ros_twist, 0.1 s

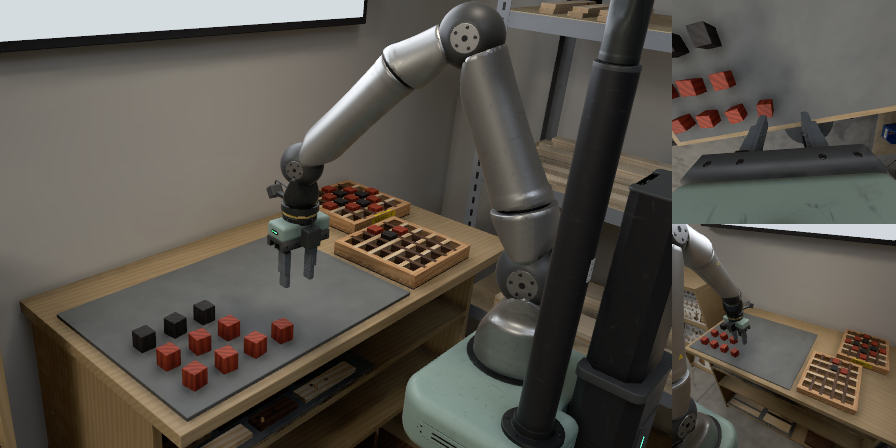R 439 129 925, 0 0 -100, -10 -99 0, 47. Camera -338 930 1530, 60 -69 -40, -74 -67 6

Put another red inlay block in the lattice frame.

twist: {linear: {x: -0.028, y: 0.100, z: -0.082}, angular: {x: 0.02, y: 0.01, z: -0.05}}
gripper: {position: 0.047}
